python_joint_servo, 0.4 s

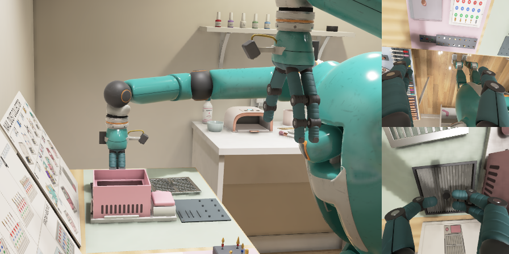R joints 85 62 -58 78 82 -90 -52, 587 -296 37, 0 -1 -100, 7 100 -1, 25, tips 0 -23 129, 12 19 130, -12 19 130. L joints 115 94 -56 114 -60 111 -35, 383 302 318, 0 0 -100, 0 -100 0, 126, tips 0 75 145, 12 -74 147, -12 -74 147. Torso joints 419. Base. Camera 746 1070 481, -25 -95 -21, -97 25 4
right.servo_j([1.488, 1.075, -1.017, 1.367, 1.432, -1.566, -0.901])
right.gripper.move(0.025)
right.move_thumb(0.000, -0.023, 0.129)
right.move_index(0.012, 0.019, 0.130)
right.move_middle(-0.012, 0.019, 0.130)
left.servo_j([2.008, 1.633, -0.977, 1.988, -1.052, 1.935, -0.610])
left.gripper.move(0.126)
left.move_thumb(0.000, 0.075, 0.145)
left.move_index(0.012, -0.074, 0.147)
left.move_middle(-0.012, -0.074, 0.147)
torso.move(0.419)
base.move(0.000, 0.000, 0.000)

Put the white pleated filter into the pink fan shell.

right.servo_j([1.481, 1.073, -1.018, 1.366, 1.427, -1.558, -0.901])
right.gripper.move(0.023)
right.move_thumb(0.000, -0.020, 0.129)
right.move_index(0.012, 0.020, 0.130)
right.move_middle(-0.012, 0.020, 0.130)
